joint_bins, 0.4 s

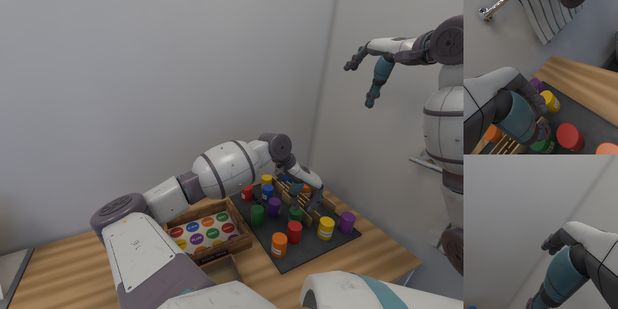R joints 90 -4 -22 109 15 -94 14, 787 100 540, 52 24 -82, 74 35 57, 119, tips 21 -14 152, 30 130 154, 6 130 155. L joints 83 57 -53 109 91 -69 -30, 672 208 148, -1 2 -100, -31 95 2, 20, tips 22 -37 154, 34 -78 155, 9 -78 155. Torso joints 409. Base. Camera 62 257 663, 83 28 -48, 30 -95 -3

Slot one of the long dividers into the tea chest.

128 128 128 128 128 128 128 255 128 128 128 128 128 128 128 128 128 141 101 118 110 82 125 193 20 128 126 128 128 131 128 128 130 128 128 128 128 128
